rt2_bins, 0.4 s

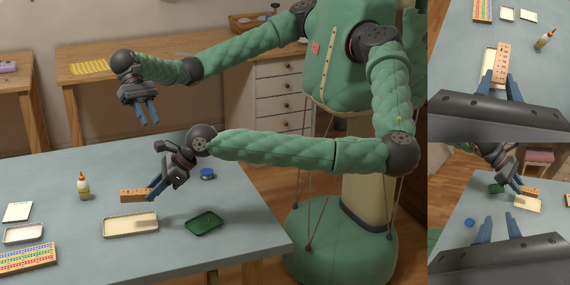R 898 231 221, -13 73 -67, 95 29 14, 30. L 964 428 100, 69 -19 -70, -25 -97 1, 30. Camera 1215 1590 856, -32 -83 -46, -93 37 -4

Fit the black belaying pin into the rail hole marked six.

0 123 108 132 115 125 120 186 143 130 88 130 137 139 210
